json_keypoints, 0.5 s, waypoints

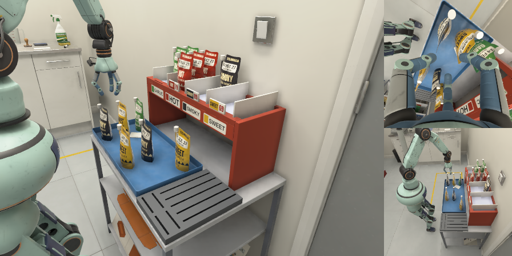R 358 272 242, 2 0 -100, 100 0 2, 52, tips 0 -34 146, 29 16 147, -29 17 146. Base. Camera 57 -773 571, 52 73 -44, 82 -58 2
{"arm": {"points": [356.3, 272.2, 362.1, 322.3, 271.9, 241.6, 394.0, 271.5, 242.7], "thumb": [0.0, -34.3, 146.4], "index": [29.4, 16.5, 146.7], "middle": [-29.0, 16.9, 146.4]}, "base": [0.0, 0.0, 0.000]}

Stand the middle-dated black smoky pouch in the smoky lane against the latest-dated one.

{"arm": {"points": [330.1, 305.0, 300.8, 294.7, 303.9, 180.8, 365.7, 306.6, 180.8], "thumb": [0.0, -34.2, 146.4], "index": [28.9, 15.9, 146.6], "middle": [-29.7, 17.5, 146.4]}, "base": [0.1, 0.1, 0.000]}
